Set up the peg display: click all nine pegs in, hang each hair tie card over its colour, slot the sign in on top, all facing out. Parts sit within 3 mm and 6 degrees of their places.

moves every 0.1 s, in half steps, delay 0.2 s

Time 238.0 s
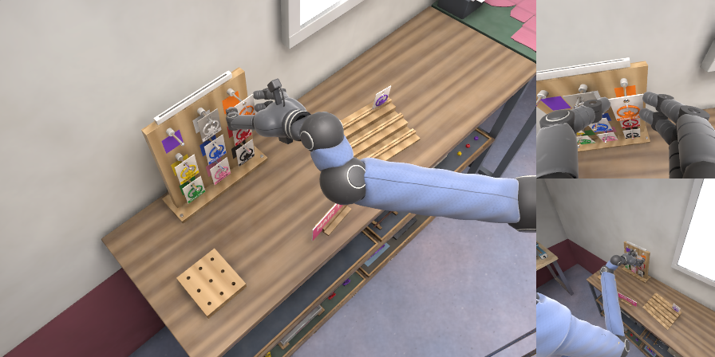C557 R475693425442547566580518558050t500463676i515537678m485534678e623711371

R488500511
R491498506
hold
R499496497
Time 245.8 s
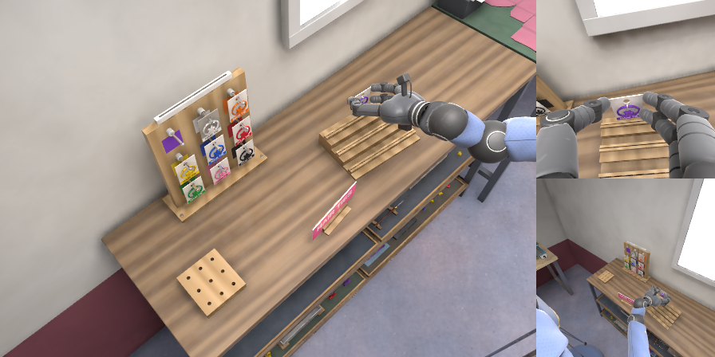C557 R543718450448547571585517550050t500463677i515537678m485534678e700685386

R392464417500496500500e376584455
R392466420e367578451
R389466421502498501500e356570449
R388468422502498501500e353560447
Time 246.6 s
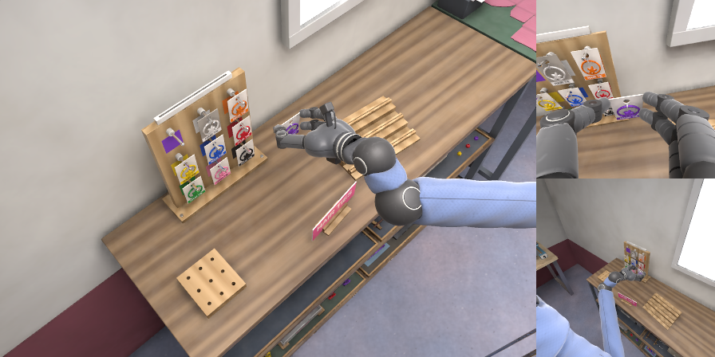C557 R496704416444547568581518555050t500463677i515537678m485534678e641714364

R385468427500498500500e358506446
R384470432500498500500e366498448
R388470437500498500500
R400474445500496500500e394494424
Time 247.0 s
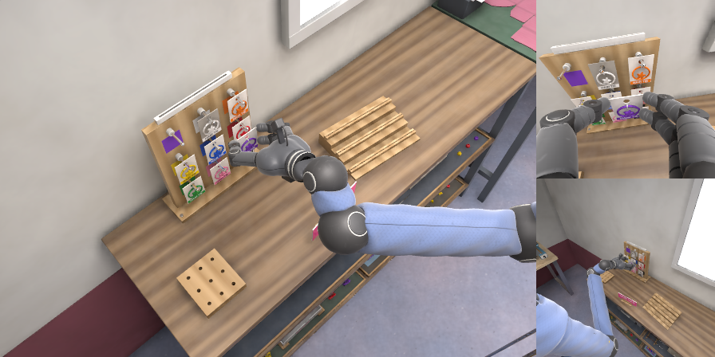C557 R472698402443547567581517557050t500463677i515537678m485534678e610716352

R419478455e419498402
R444486472e447498418
R467490485e467496449
R488496497e487500479
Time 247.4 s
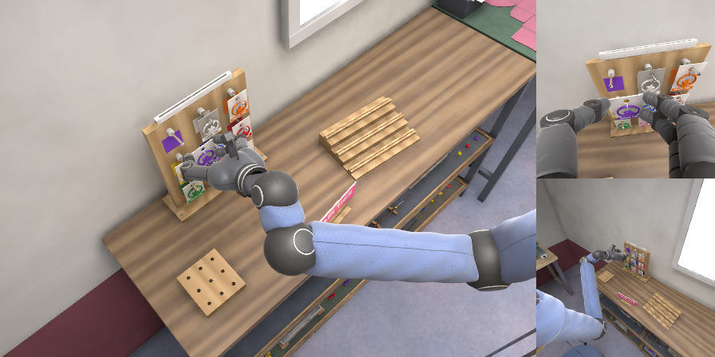C557 R452693391442547566580517558050t500463677i515537678m485534678e591715334

R498498499e499500494
R500498500
hold
hold
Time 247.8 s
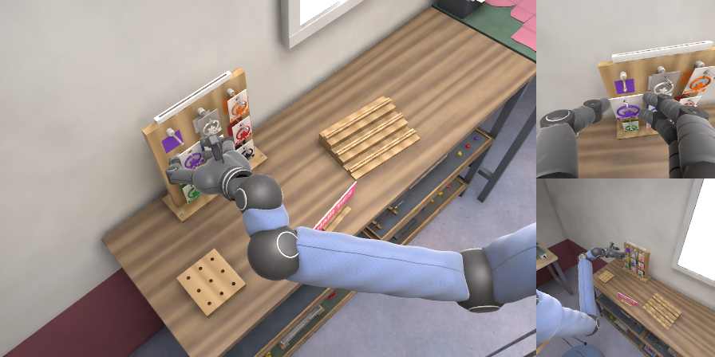C557 R449693391442547566580517558050t500463677i515537678m485534678e590715331

hold
hold
hold
R497494501
R493492503
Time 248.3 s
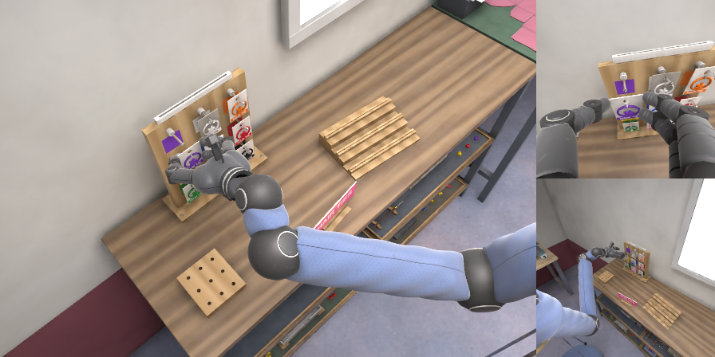C557 R448693391441547566579517558050t500463677i515537678m485534678e590715331

R490494508499502502500
R488496511
R486496514500500500500
R486496514
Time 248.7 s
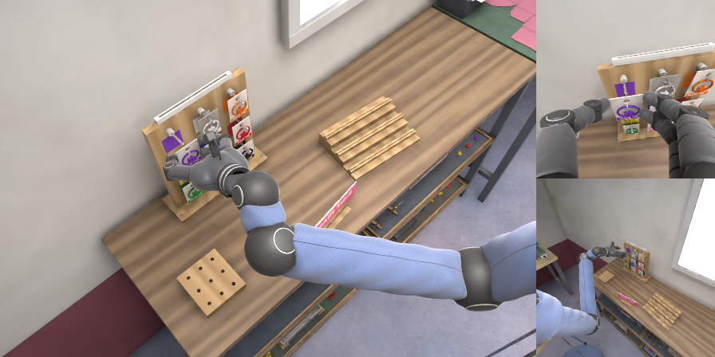C557 R446692393442547567580518557050t500463677i515537678m485534678e588714332

R486498514
R483498515e489494519
R483496515
R487498513
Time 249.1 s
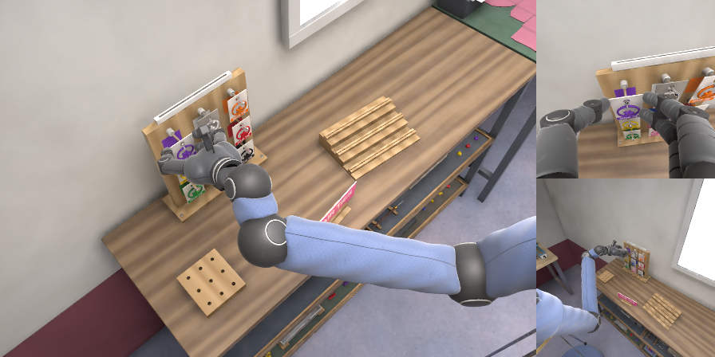C557 R443692397442547566580518557050t500463677i515537678m485534678e586713334

R491500506
hold
R499496497
hold
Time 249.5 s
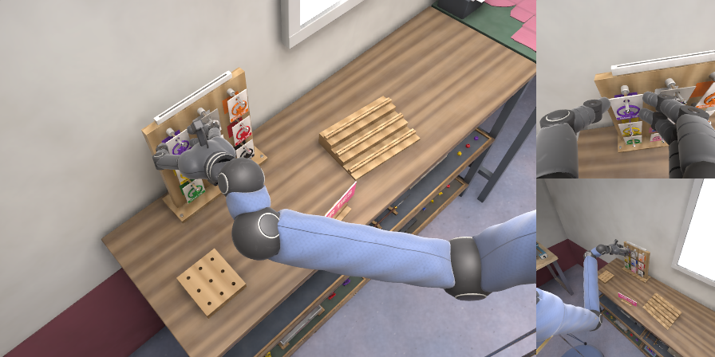C557 R441692399442547566580518558050t500463677i515537678m485534678e584712336

hold
hold
R499498497
R498498496
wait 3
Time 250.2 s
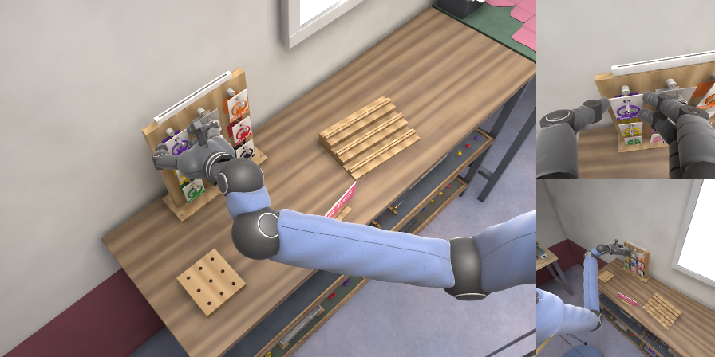C557 R440692399442547566580518558050t500463677i515537678m485534678e584712336

Rt500501500i500498500
Rt500501500i500499500
Rt500498500i500502500m500502500
Rt500497500i500503500m500503500
Rt500496500i500504500m500504500
Ri500502500m500504500
Rm500503500
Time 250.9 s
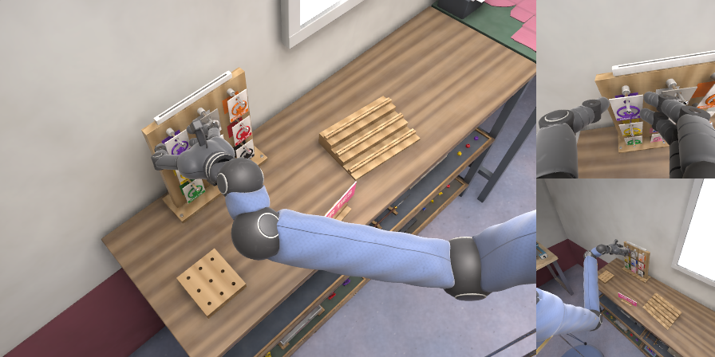C557 R440692399442547566580518558055t500460677i515540678m485536678e584712336

Rm500502500
R504496493
R513494485m500501500
R525492471
R536490457e518508481
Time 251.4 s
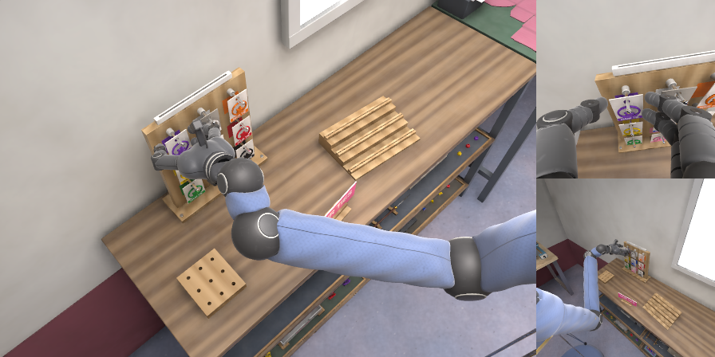C557 R441692398442547566580518558059t500459677i515541678m485539678e585713335

R543490450e518512459
R545490448e517512446
R536492457
R523494470
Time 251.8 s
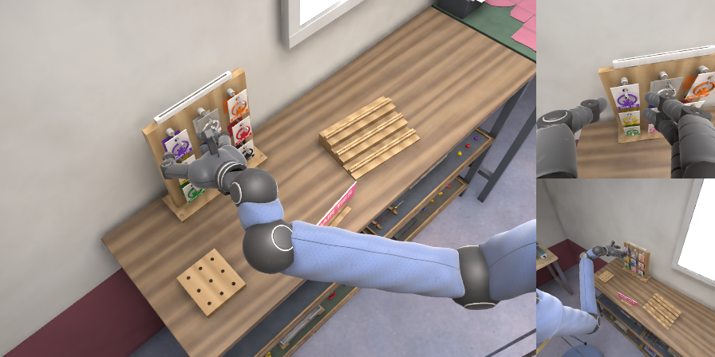C557 R449691390441547566579518558059t500459677i515541678m485540678e589715327

R511498483
R504498493
hold
hold
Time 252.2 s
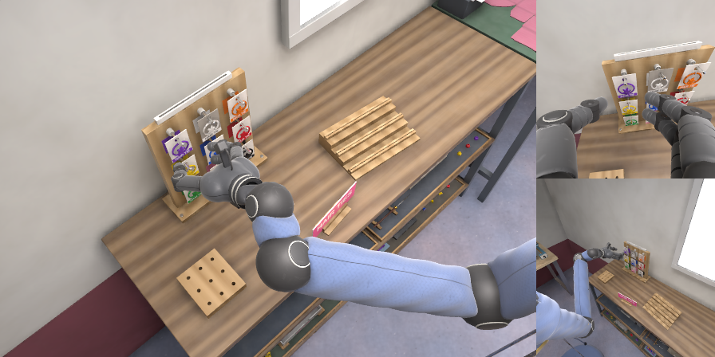C557 R453690385441547566580518558059t500459677i515541678m485540678e591716323

hold
R511502498501496498500t500509500i500491500m500492500e512504496
R523508498502490494500t500512500i500488500m500488500e533510493
R542520502504480491500t500512500i500488500m500488500
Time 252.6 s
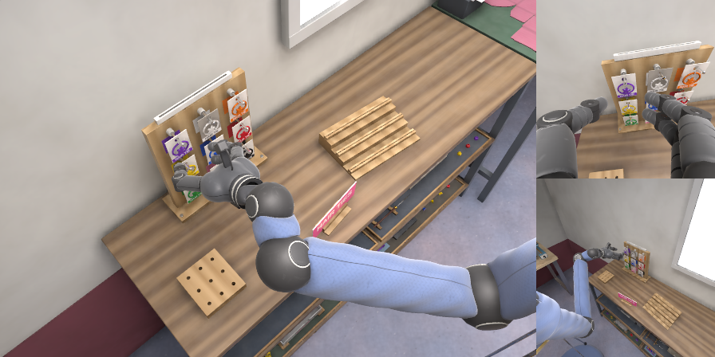C557 R454691385441547566579518558055t500461677i515539678m485538678e592716323

R554526505506472487500t500512500i500487500m500488500
R560530507507466486500t500503500i500498500m500499500
R558526507504466486500t500504499i500497499m500498500
R554526505504466486500t500501500e624504577
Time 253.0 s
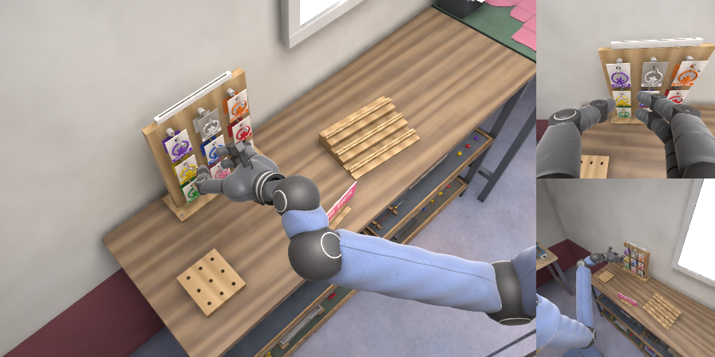C557 R464696386434550556569509572027t500475677i515525678m485525678e610720330

R549524502505468486500t500504499i500496499m500497499e623496575
R542518502505472489500e603496548
R534514499504476491500t500501500i500497500m500496500e579500505
R530514498504478491500t500501500i500500501m500499500
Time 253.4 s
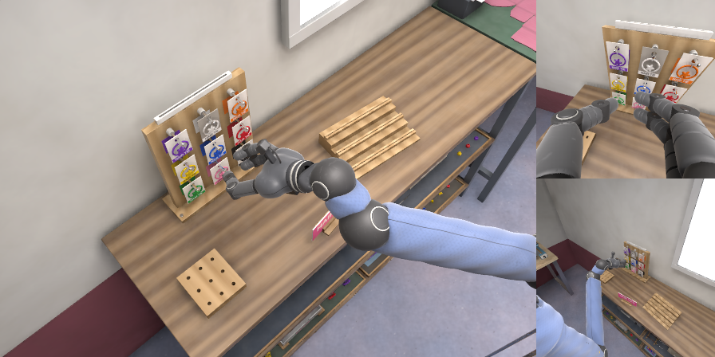C557 R474701388429555544552500585023t500478676i515523677m485524677e633720344

R530512498504478491500t500499501m500501501
R530514498503480492500t500501500i500500501m500500501
R532514500503480492500t500502500i500498500m500498500
R529514500503480492500t500501500i500499500m500499500
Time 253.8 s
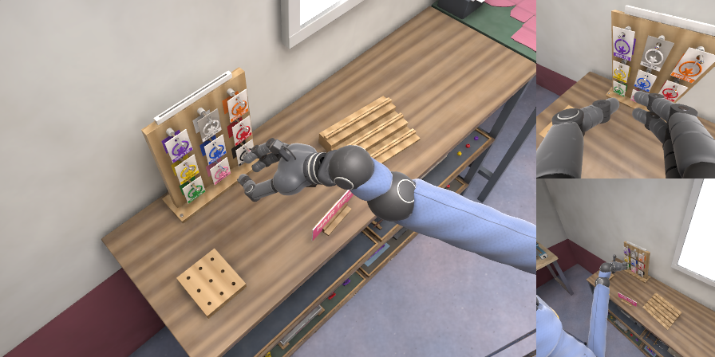C557 R480705388427559535539494592023t500478676i515523678m485523678e643721337

R529514500503480492500t500499501i500499500m500499500e482504454
R529514500504478491500t500499500m500499500e482500490
R532516500502478489500t500499500e486498524
R532518500502478489500e490496554
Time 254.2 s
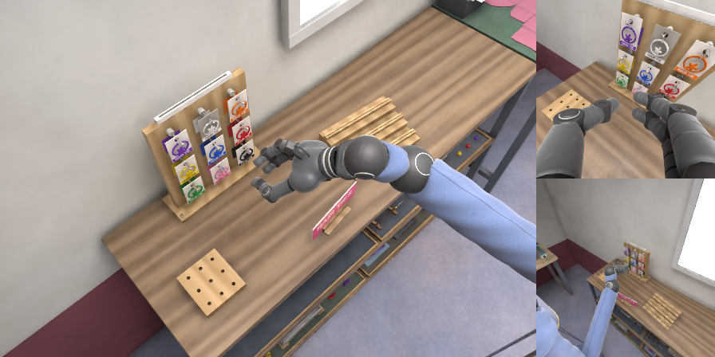C557 R487708389426562527525489596021t500478677i515521678m485522678e642722329

R529516500502478489500e500490579
R528514502502478489500e509482598
R528514502502478489500e513480595
R539522502504470486500e517472608
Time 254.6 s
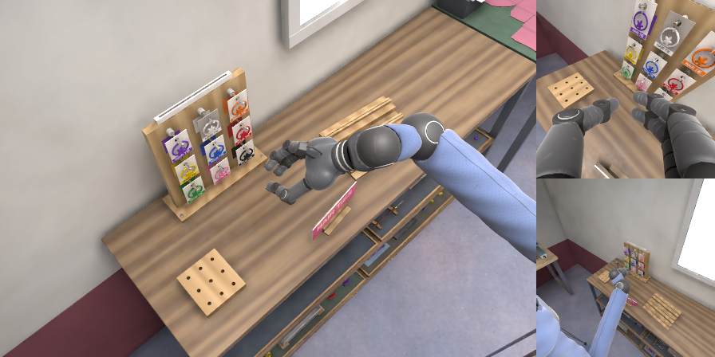C557 R494712390428567518510485598021t500478677i515521678m485521678e644720342

R559532506507456478500
R575542510509446472500
R573540510508450474500e545432656
R560534507506456477500e551422650
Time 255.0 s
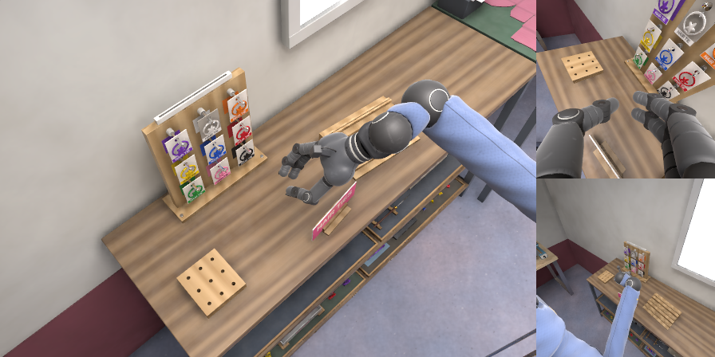C557 R505719391434575503481480596021t500478677i515521678m485521678e650713364

R554532505505458479500e548416643
R552534506506458480500e542412632
R554542505507454478500e533408626
R552544506507456478500e520412610
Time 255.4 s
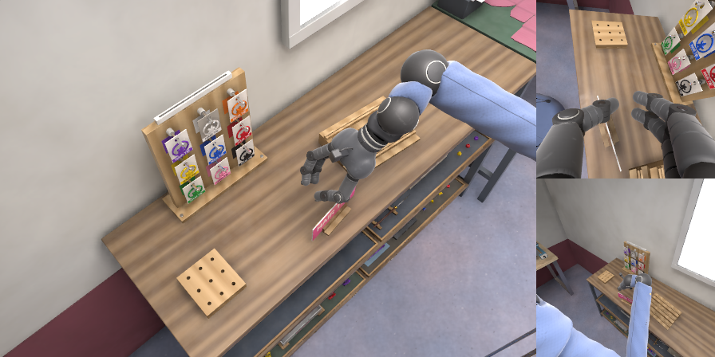C557 R518727392447584489451480585021t500478677i515521678m485521678e661698392

R543542505505462482500e507430582
R528534502505472486500e499452555
R514526500501482491500e496466538
R506514499501490496500e498478525
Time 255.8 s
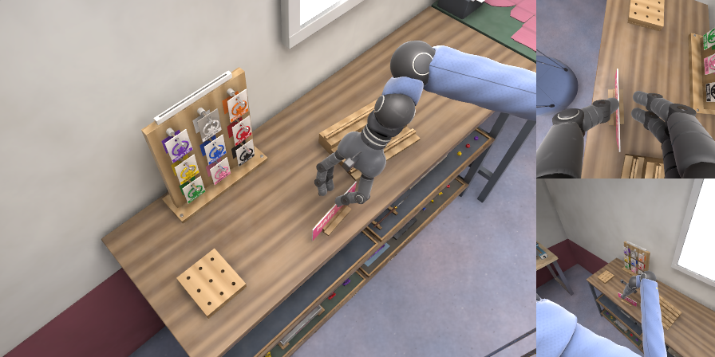C557 R527737393463591481428484567021t500478677i515521678m485521678e663684409

R501504498
hold
hold
R501508498500498500500e504492505
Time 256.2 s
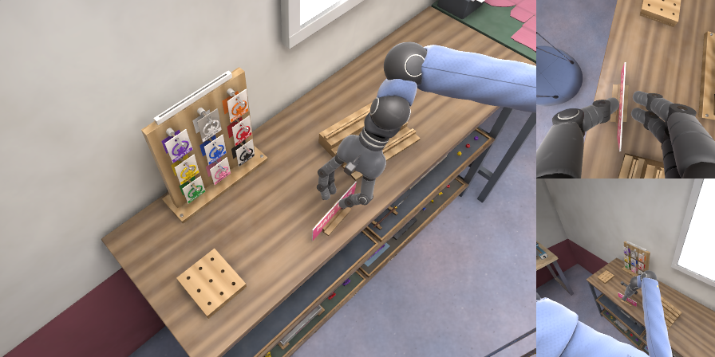C557 R528739394465592480425486564021t500478677i515521678m485521678e663681412

R500520500e507486512
R500532500501496498500e509480516
R500540500e511476519
R501542498500498500500e513474521
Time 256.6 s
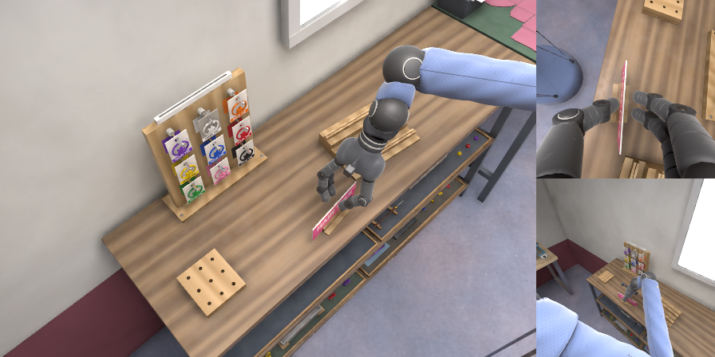C557 R528743394466592479423486563021t500478677i515521678m485521678e663679414

R501542498e513476521
R501532498e510478517
R501520498e508484513
R501508498e507490507
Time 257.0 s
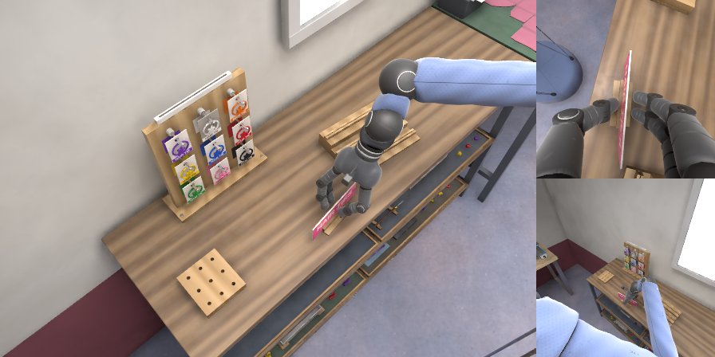C557 R528752394467592479423487562021t500478677i515521678m485521678e664674418

hold
hold
hold
Rt500505500i500494500m500495500
hold
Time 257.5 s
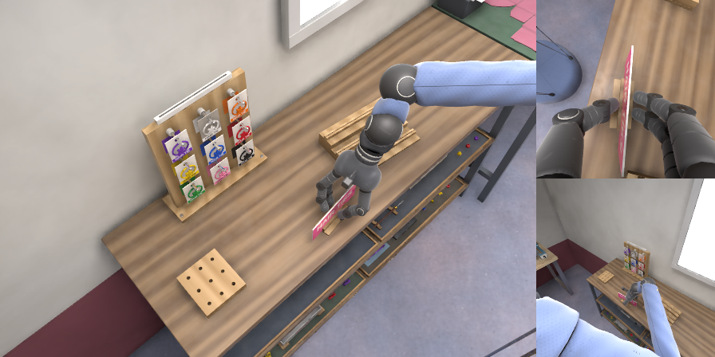C557 R528754394467592479423486562021t500478677i515521678m485521678e665673419

Rt500505500i500494500m500495500
Rt500505500i500494500m500495500
Rt500505500i500494500m500495500
Rt500505500i500494500m500495500
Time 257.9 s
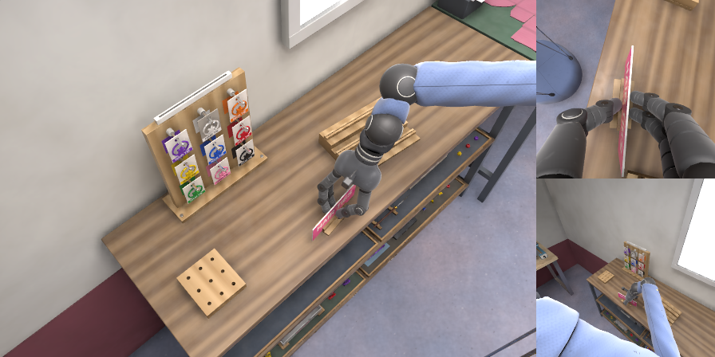C557 R528754394467592479423486562009t500484677i515514679m485515678e665673419

Rt500505500i500494499m500495500
Rt500499500i500499499m500495500
Rt500504498i500495498m500497499
Rt500514494i500488495m500492496
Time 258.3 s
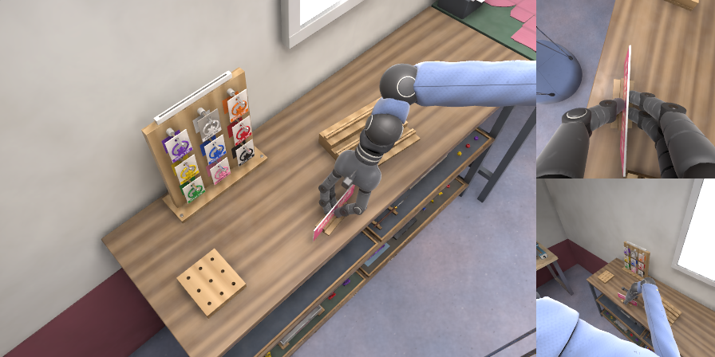C557 R528754394467592479423486562001t500487677i515510679m485510678e665673419

Rt500522489i500483492m500486493
Rt500523488i500482492m500484492
R499488497t500523488i500481491m500483492
R499474497
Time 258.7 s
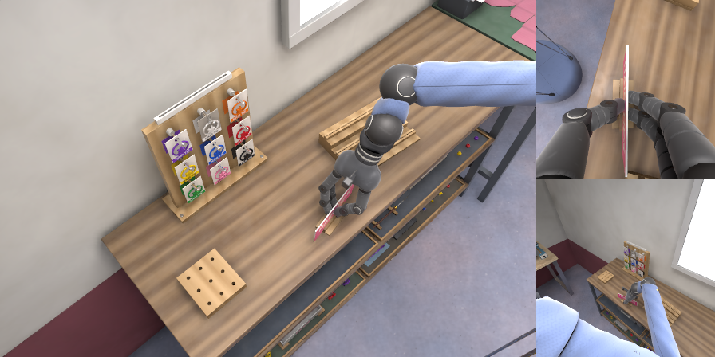C557 R528754394467592479423486562000t500489676i515509678m485509678e665673419

R497452498
R493428496e488452543
R483404496501502498500e473442554
R469384499501504498500
